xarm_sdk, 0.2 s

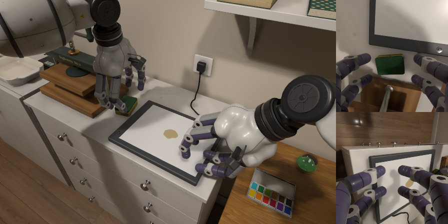R 837 -205 81, 9 57 -82, 13 81 57, 30, tips 29 -28 234, 29 27 234, -29 27 234, -29 -27 234. L 998 135 90, 15 -1 -99, -99 5 -16, 104, tips 29 65 234, 29 -65 234, -29 -65 234, -29 65 234. Camera 439 -257 585, 70 27 -66, 37 -93 1
right.set_servo_cartesian([837.5, -205.3, 81.3, 145.0, 0.0, 170.7])
right.set_gripper_position(124)
right.move_thumb(29.5, -27.7, 234.4)
right.move_index(29.5, 27.4, 234.3)
right.move_middle(-29.5, 27.4, 234.3)
right.move_ring(-29.5, -27.4, 234.3)
left.set_servo_cartesian([998.0, 134.8, 90.2, -171.1, 0.0, -93.1])
left.set_gripper_position(439)
left.move_thumb(29.5, 65.2, 234.4)
left.move_index(29.5, -64.7, 234.3)
left.move_middle(-29.5, -64.7, 234.3)
left.move_ring(-29.5, 65.3, 234.4)

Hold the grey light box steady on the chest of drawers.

right.set_servo_cartesian([837.7, -205.4, 80.9, 145.0, 0.1, 170.7])
right.set_gripper_position(127)
right.move_thumb(29.5, -28.2, 234.8)
right.move_index(29.5, 28.2, 234.4)
right.move_middle(-29.5, 28.2, 234.4)
right.move_ring(-29.5, -28.2, 234.4)
left.set_servo_cartesian([998.2, 134.9, 89.4, -170.9, 0.0, -93.1])
left.set_gripper_position(441)
left.move_thumb(29.5, 65.3, 234.3)
left.move_index(29.5, -65.0, 234.4)
left.move_middle(-29.5, -65.0, 234.4)
left.move_ring(-29.5, 65.8, 234.3)
